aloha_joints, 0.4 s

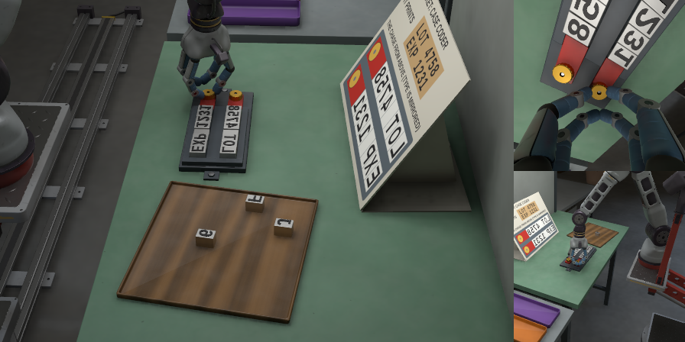R joints -29 24 123 15 34 166, 674 251 42, -7 12 -99, -86 -51 0, 18, tips 18 -17 146, 18 17 146, -18 6 142, -18 -6 142. Torso joints 355. Camera 857 -1201 927, -4 80 -60, 100 5 -1
[-0.513, 0.424, 2.146, 0.258, 0.586, 2.902, 0.15, 0.018, -0.017, 0.146, 0.018, 0.017, 0.146, -0.018, 0.006, 0.142, -0.018, -0.006, 0.142, 0.355]

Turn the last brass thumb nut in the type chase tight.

[-0.516, 0.422, 2.145, 0.248, 0.591, 2.878, 0.05, 0.018, -0.018, 0.146, 0.018, 0.017, 0.146, -0.018, 0.006, 0.143, -0.018, -0.006, 0.143, 0.355]
